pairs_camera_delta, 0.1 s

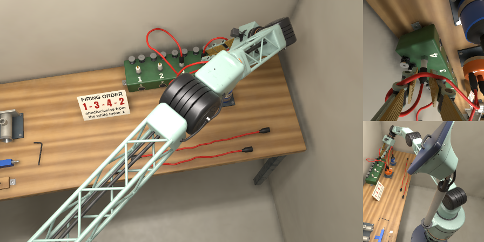R 114 -259 1493, -61 7 79, -37 86 -36, 30. Base. Camera 1438, 0 -37 -93

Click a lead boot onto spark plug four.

position x=+25 y=-1 z=-32 rotation rx=+0.2 ry=+1.2 rz=+0.3 | base forward=+0 left=+0 turn_left=+0.0
